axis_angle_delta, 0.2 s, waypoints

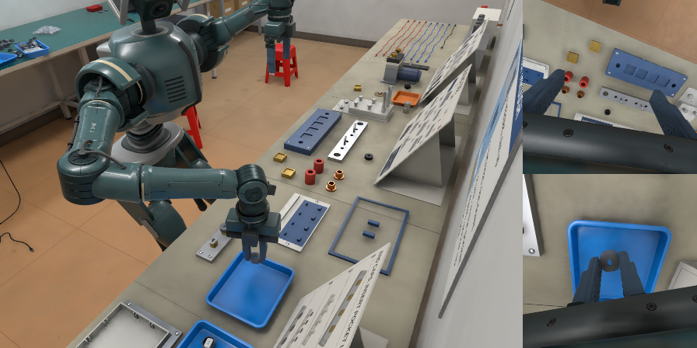R 483 -340 66, 0 0 -100, 98 21 0, 24. L 345 172 321, 0 0 -100, 0 100 0, 110. Base. Camera 740 -846 725, -33 73 -60, 92 40 -3

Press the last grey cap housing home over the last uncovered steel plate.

right position: -5.4 1.2 0.5; rotation: 0.02 0.03 -1.00 8.0; gripper: 1.0
left position: 0.0 -0.1 0.0
base: 0.0 -0.1 0.0
